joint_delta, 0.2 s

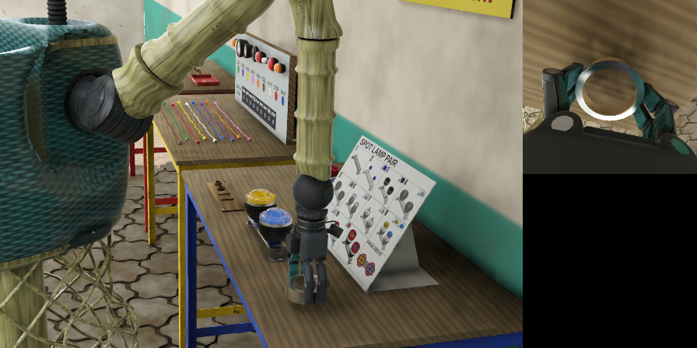R joints 153 38 -45 134 -66 -3 36, 321 -580 42, 1 2 -100, -44 -90 -2, 90. Torso joints 716. Base. Camera -685 -1515 751, 64 70 -31, 74 -67 3

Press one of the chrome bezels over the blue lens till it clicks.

R525461539533518471530489 B500500500
